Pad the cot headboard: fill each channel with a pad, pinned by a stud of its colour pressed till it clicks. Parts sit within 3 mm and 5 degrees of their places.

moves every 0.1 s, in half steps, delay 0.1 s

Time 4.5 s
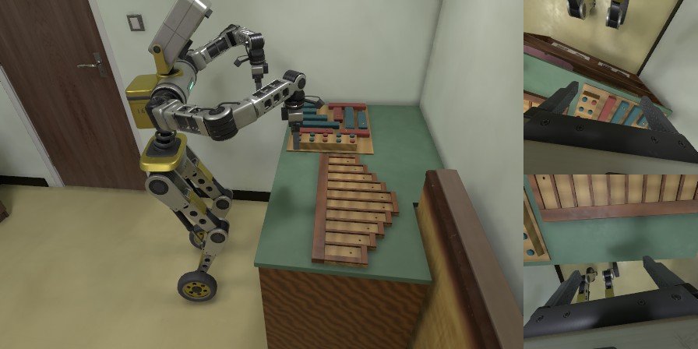C537 R516657515500600500500500400110e461612471 L485651612500600500500500600110e458606678

hold
R500504500 L500504500
R500514500e500514500 L500514500e500514500
R500530500e500530500 L500530500e500530500
R500544500e500542500 L500542500e500542500
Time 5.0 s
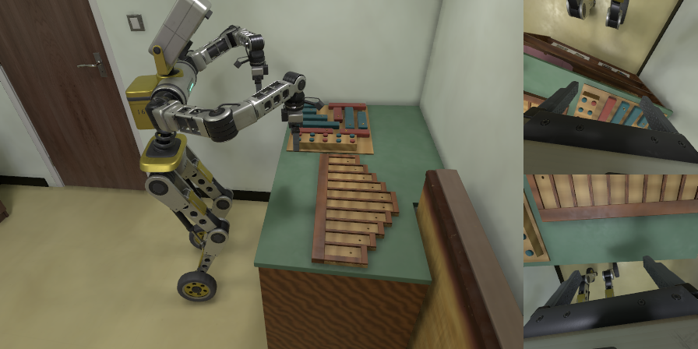C537 R516660515500600500500500400110e461616471 L485654612500600500500500600110e458609678

R500552500e500548500 L500552500e500548500
R500554500e500550500 L500554500e500550500
R500550500e500548500 L500550500e500548500
R500544500e500544500 L500544500e500544500
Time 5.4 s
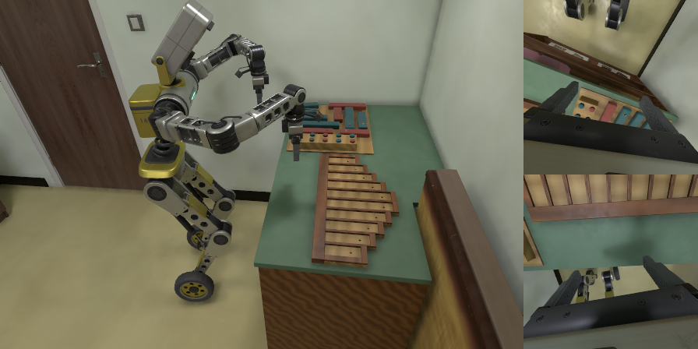C537 R516672515500600500500500400110e461626471 L485666612500600500500500600110e458619678

R500540500e500542500 L500540500e500542500
R500540500e500542500 L500540500e500542500
R500542500e500542500 L500542500e500542500
R500542500e500542500 L500542500e500542500
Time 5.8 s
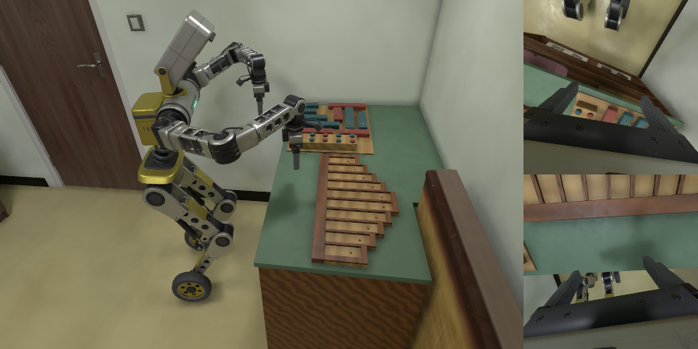C537 R516681515500600500500500400110e461635471 L485674612500600500500500600110e458628678

R500540500e500542500 L500542500e500542500
R500534500e500540500 L500536500e500540500
R500524500e500530500 L500522500e498530499
hold
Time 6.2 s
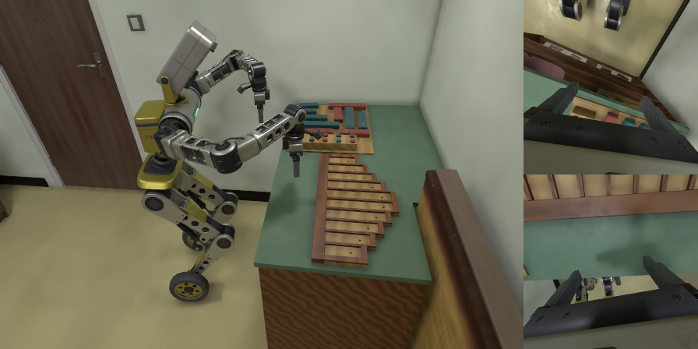C537 R516688515500600500500500400110e461643471 L485682612500600500500500600110e458636678

R500500500
L500500500
hold
hold
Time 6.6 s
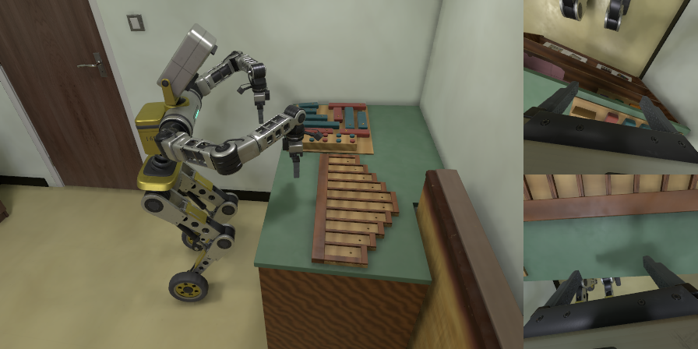C537 R516688515500600500500500400110e461643471 L485682612500600500500500600110e458637678

B502500501
B511500504
B526500510
B542501516
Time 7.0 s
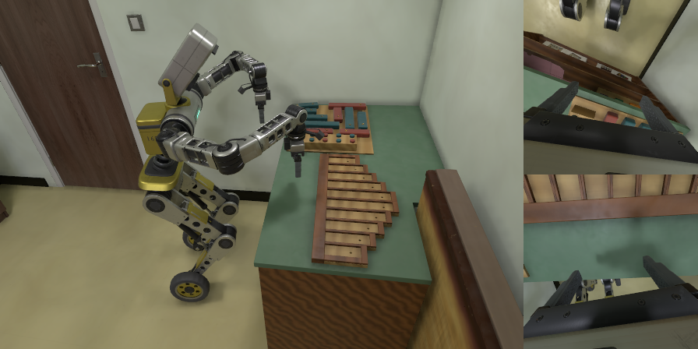C537 R521687517500600500501500400110e467643472 L488681613500600500499500600110e461637679

B552501520
B556501521
B553501520
B544501517
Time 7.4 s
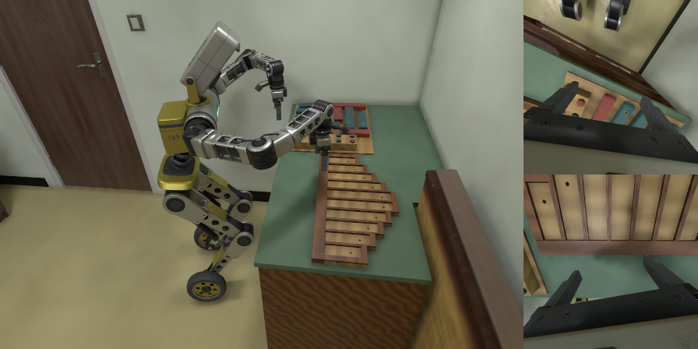C537 R548688526500600500507500400110e495643477 L509682619500600500493500600110e477637683

B529500512
B513500505
B502500497
B498500487
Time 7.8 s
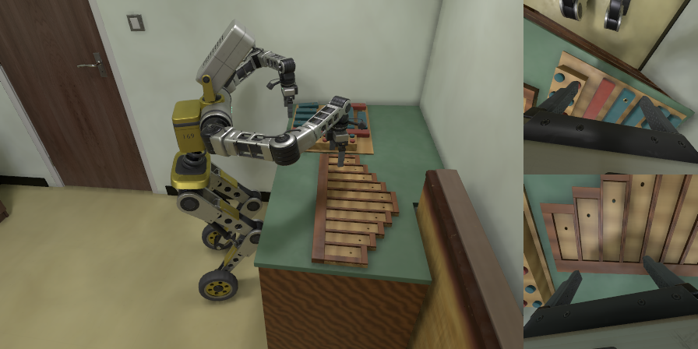C537 R557688529500600500509500400110e505643479 L516682622500600500491500600110e483637685

B498500477
L501500498 B500500467
R500500497 L501500498 B501500457
B501500448
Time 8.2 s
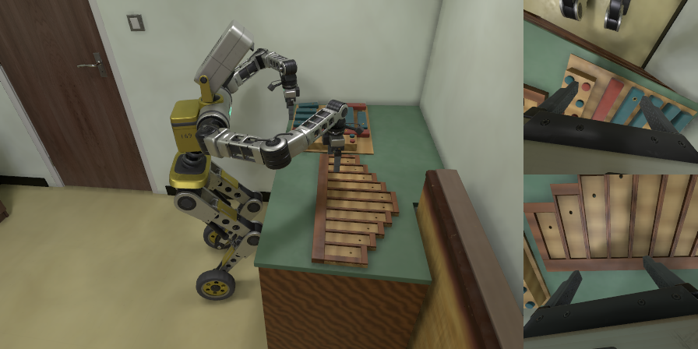C537 R551688517500600500499500400110e495643472 L520682613500600500500500600110e493637679

B500500441
L498500499 B500500435
B500500429
R498502499 B500500424
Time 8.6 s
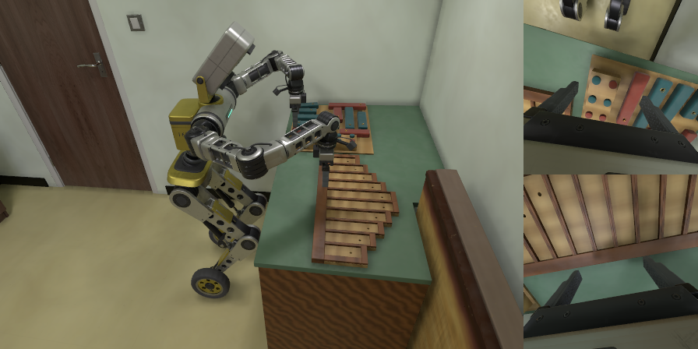C537 R538688494500600500481500402110e475643461 L525682594500600500519500598110e511637665

L501500498 B500500420
B500500418
B500500418
B500500419
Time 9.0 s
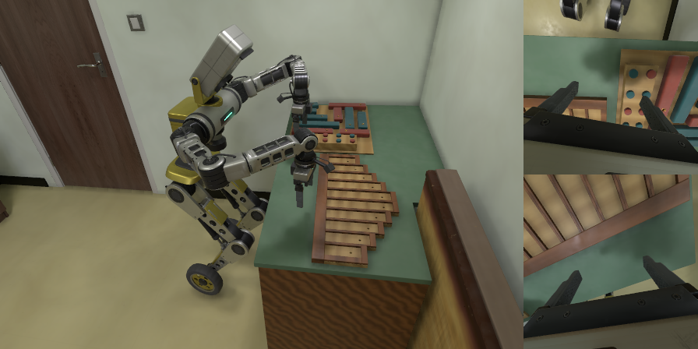C537 R515688469500600500458500409110e446643453 L527682570500600500542500591110e530637641

B500500420
B500500423
B500500428
B500500434
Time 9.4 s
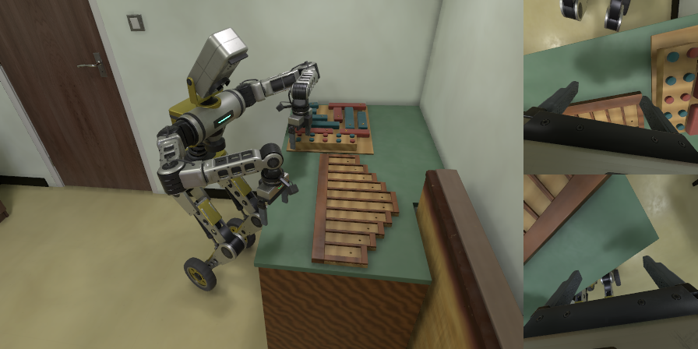C537 R489688452500600500438500421110e417643451 L523682547500600500562500579110e543637616

B500500440
B500500447
B500500456
R502498501 L500500503 B500500465
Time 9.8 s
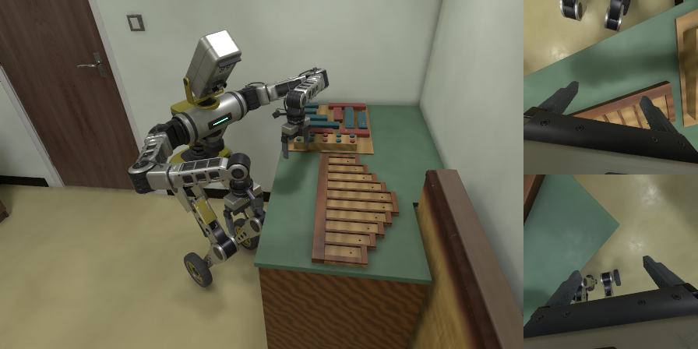C537 R468688444500600500426500432110e398643454 L518682532500600500574500568110e548637597

B500500475
R503500500 B500500485
R503500500 L502500501
hold
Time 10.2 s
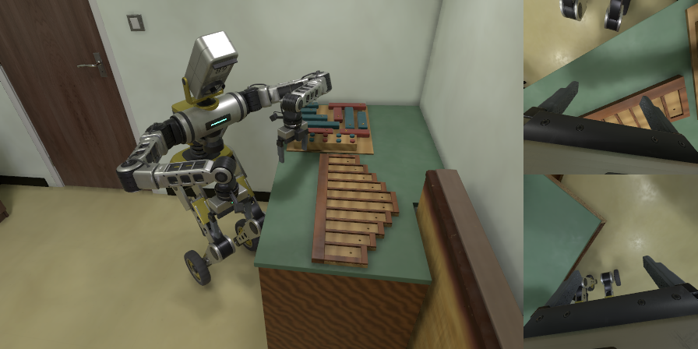C537 R462688442500600500423500436110e392643456 L515682528500600500577500564110e549637591

R502500501
hold
hold
L513502516500494500460
L529504534500488500460
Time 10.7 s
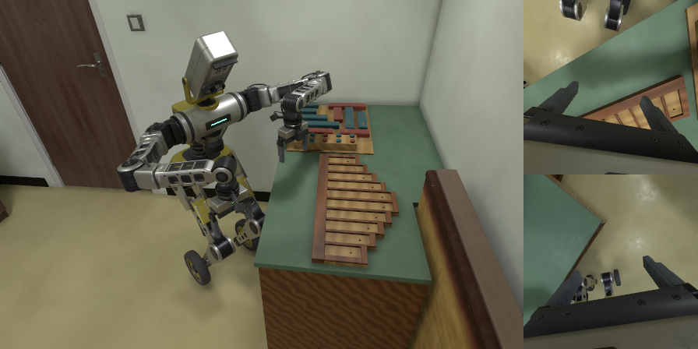C537 R462688442500600500423500436110e392643456 L516682528500600500577500564110e549637593

L548508555500474500460
L562510569500460500484
L570512579500452500500
L573512584500448500500
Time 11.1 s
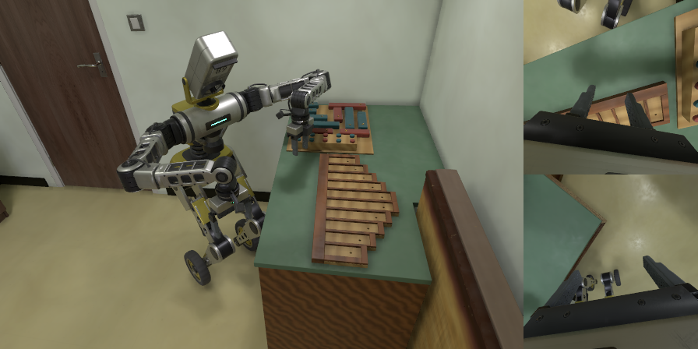C537 R462688442500600500423500436110e392643456 L527684540500600500560500580054e550642611

L575512585500446500500
L574512587502446501500
L575512585503448500500
L575512585501448498500
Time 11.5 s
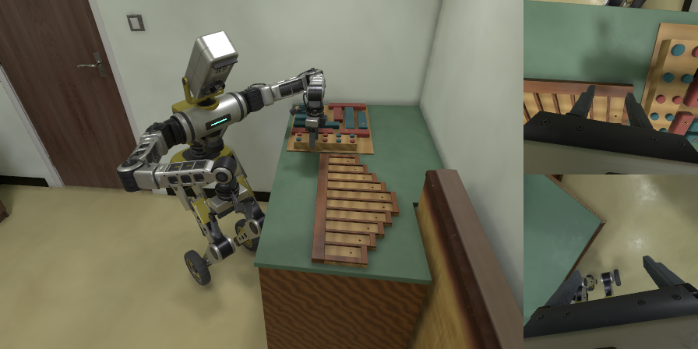C537 R462688442500600500423500436110e392643456 L543686559499600500525501597054e545648631

L575512585501448498500
L575512585500448500500
L575512585500446500500
L575512585501446498500
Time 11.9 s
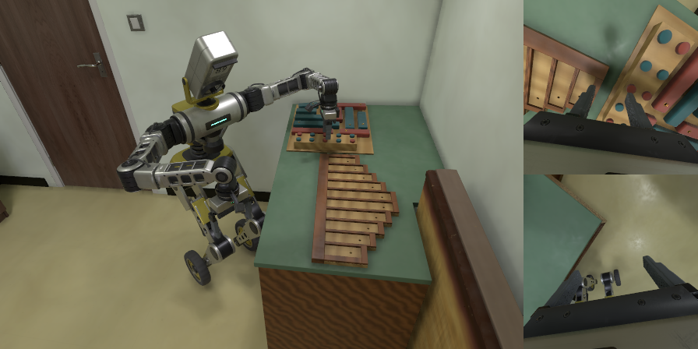C537 R462688442500600500423500436110e392643456 L559689577500600499486501599054e537653645

L573512584501448498500
L573512584501448498500
Re500498500 L575512585501448498500e482514519
L575512585500448500500
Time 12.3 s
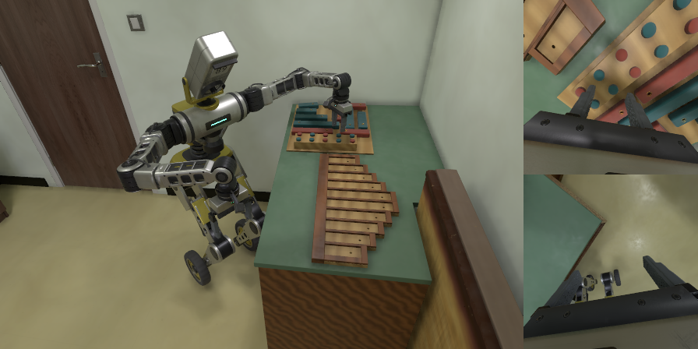C537 R462688442500600500423500436110e392643456 L575691595500600500449500586054e532655651

L575512585500446500500
L575512585501446498500
L576512584501448498500
L575512582501448498500
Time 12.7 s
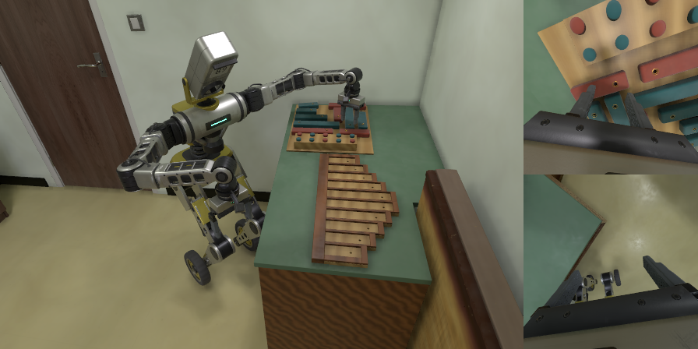C537 R462688442500600500423500436110e392643456 L590694614500600500420500560054e532655651

L571510577501452498500
L565508572501456498500
L557506560501462498500
L547504547501470498500
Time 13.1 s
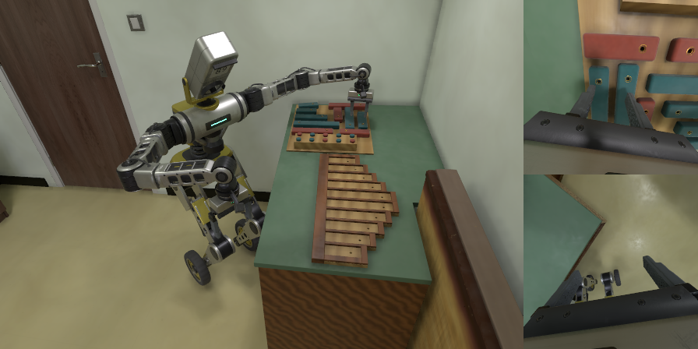C537 R462688442500600500423500436110e392643456 L605696630499600500404499529054e536653646

L533504530501484498500
L522506518
L512506507
hold
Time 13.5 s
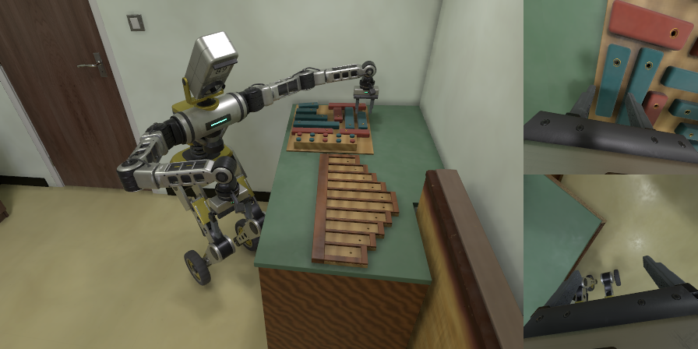C537 R462688442500600500423500436110e392643456 L611697637500600500402500518054e540652641

hold
L500500500
hold
hold
hold
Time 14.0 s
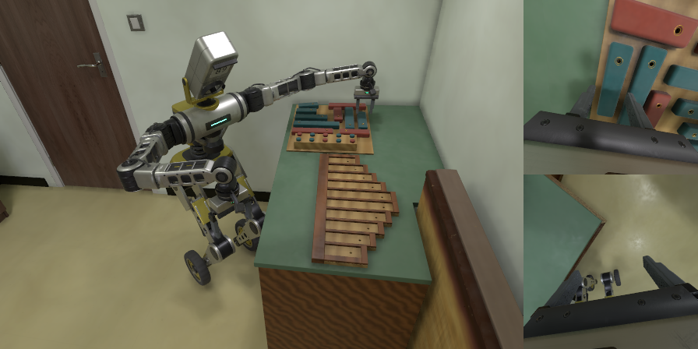C537 R462688442500600500423500436110e392643456 L611698637500600500402500519054e539652641

L499520504
L496540507
L498548506500498500500
L499544502
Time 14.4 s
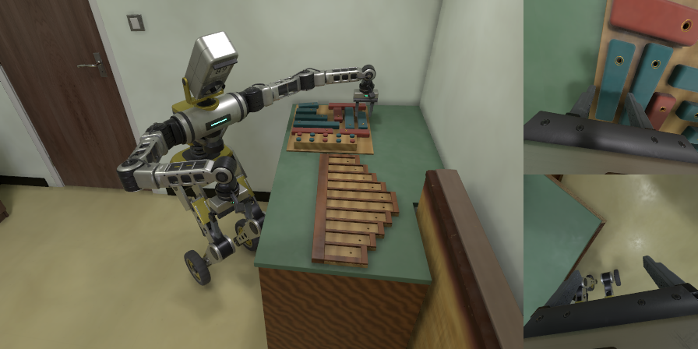C537 R462688442500600500423500436110e392643456 L610704638500600500402500518054e539654643

L500534500
L500522500
L500510500
hold
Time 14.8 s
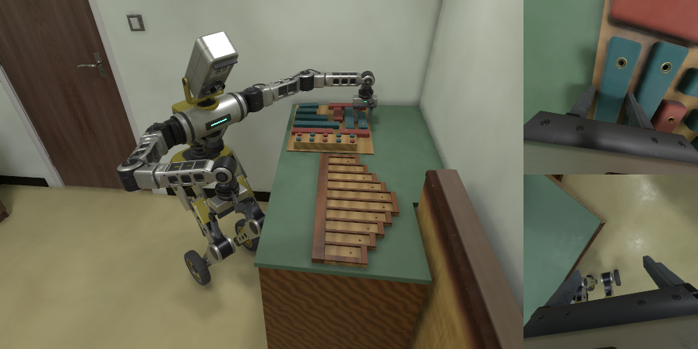C537 R462688442500600500423500436110e392643456 L610710638500600500402500518054e538654643

L500500500
hold
L500500500500500500460
L500500500500500500460
L500500500500500500460
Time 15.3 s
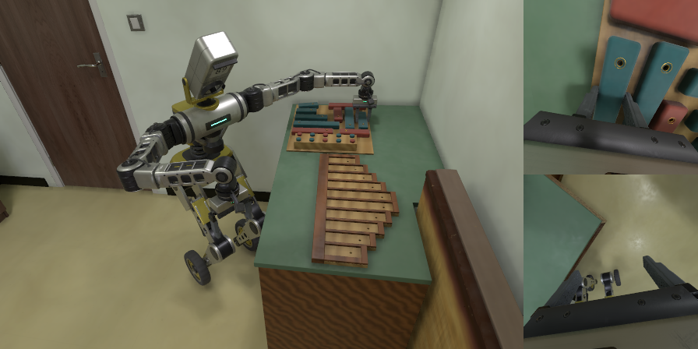C537 R462688442500600500423500436110e392643456 L610710638500600500402500518043e538654643

L500500500500500500490
L500498500500500500490
L500488500500500500490
L500476500
L500462500
L498450496
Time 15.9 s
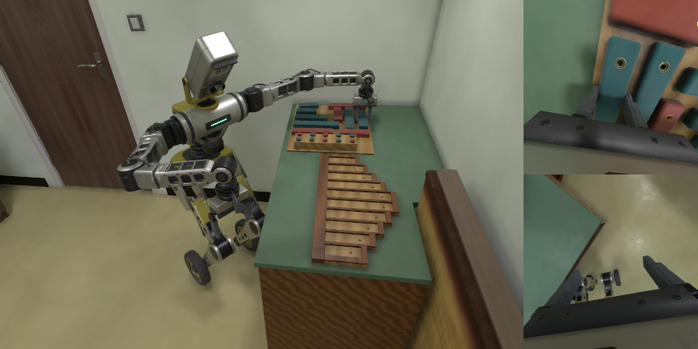C537 R462688442500600500423500436110e392643456 L610706638500600500402500518043e538654643

L492440472500494500500
L484440448500486500500
L473458423500472500500
L465480404500460500500
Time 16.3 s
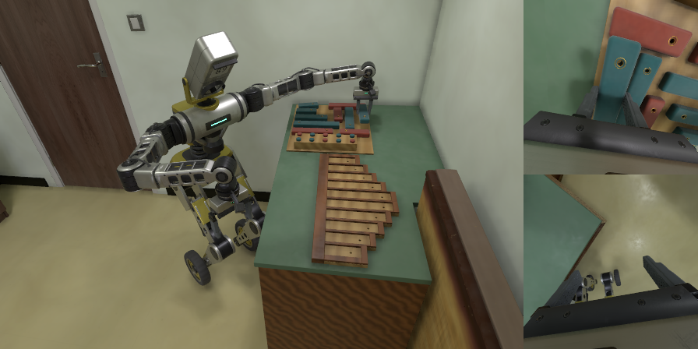C537 R462688442500600500423500436110e392643456 L608694630501600500401500511043e538653644

L463494394499456502500
L463500391499454502500
L462502393499454502500
L462500393499454502500
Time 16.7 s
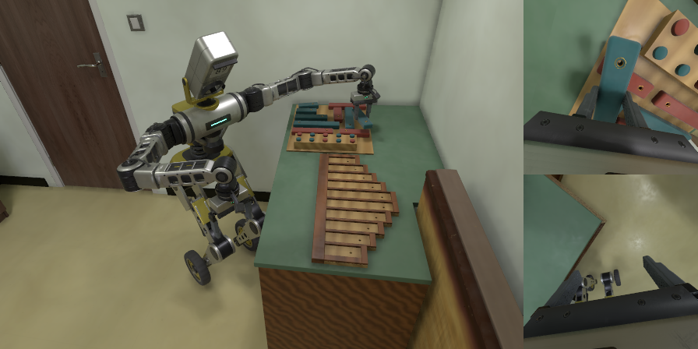C537 R462688442500600500423500436110e392643456 L600693608500600501402500478043e539653642

L463500391500454500500
L463500391500454500500
L463500391498454499500
L462500393497454500500e521490453
